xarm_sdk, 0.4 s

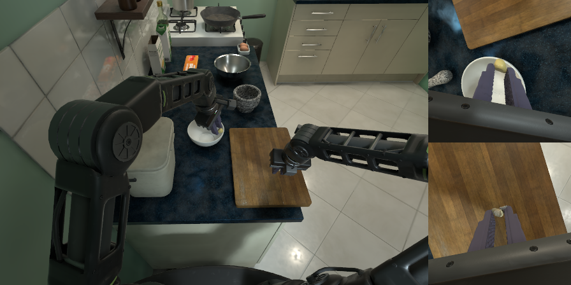R 478 -237 58, 31 0 -95, -11 -99 -3, 18. L 622 -21 125, 26 -20 -94, -81 48 -33, 18. Camera 50 -2 705, 66 -1 -76, -2 -100 0
right.set_servo_cartesian([477.6, -236.5, 57.6, -177.9, -17.8, -6.7])
right.set_gripper_position(136)
left.set_servo_cartesian([622.1, -21.2, 125.4, -160.8, -2.0, -121.5])
left.set_gripper_position(139)

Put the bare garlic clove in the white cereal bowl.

right.set_servo_cartesian([479.9, -235.7, 36.6, -179.9, -17.9, -6.1])
right.set_gripper_position(79)
left.set_servo_cartesian([654.3, 23.9, 118.1, -159.7, 11.7, -116.5])
left.set_gripper_position(81)
